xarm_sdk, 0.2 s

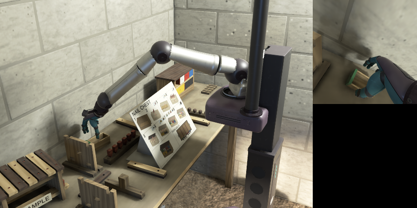R 680 328 91, 0 4 -100, 99 -16 0, 76, tips 15 1 125, 24 92 126, 6 92 126, -10 40 66, -21 39 59. Base. Camera -397 1360 930, 50 -75 -43, -84 -54 -3
arm.set_servo_cartesian([679.7, 328.2, 91.1, -179.7, -2.1, 80.5])
arm.set_gripper_position(670)
arm.move_thumb(14.8, 1.4, 124.6)
arm.move_index(24.1, 92.0, 125.7)
arm.move_middle(6.0, 92.2, 125.7)
arm.move_ring(-9.7, 40.5, 65.7)
arm.move_little(-21.5, 38.9, 59.4)
base.move(0.0, 0.0, 0.0)

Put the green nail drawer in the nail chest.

arm.set_servo_cartesian([681.0, 326.0, 64.0, -179.7, -2.1, 80.5])
arm.set_gripper_position(668)
arm.move_thumb(15.4, 1.3, 123.9)
arm.move_index(23.8, 91.7, 125.7)
arm.move_middle(5.9, 92.8, 125.8)
arm.move_ring(-9.8, 40.4, 65.4)
arm.move_little(-20.9, 38.9, 59.2)
base.move(0.1, 0.2, 0.0)
